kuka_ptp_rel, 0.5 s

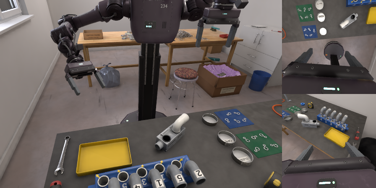R joints -24 70 21 114 -44 5 51, 513 -315 189, 64 50 -59, 70 -70 16, 110. L joints 145 25 -131 95 -75 47 148, 493 168 368, 0 0 -100, 0 -100 0, 110. Torso joints 744. Camera 1102 -152 543, -83 6 -55, 6 100 2

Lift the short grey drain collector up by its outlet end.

R: PTP_REL {A1 2.07, A2 -14.43, A3 -4.09, A4 5.24, A5 7.76, A6 -7.06, A7 -14.35}
L: PTP_REL {A1 0.06, A2 -0.15, A3 0.00, A4 -0.16, A5 -0.09, A6 0.15, A7 -0.08}
SET_torso({t1 -1.0})
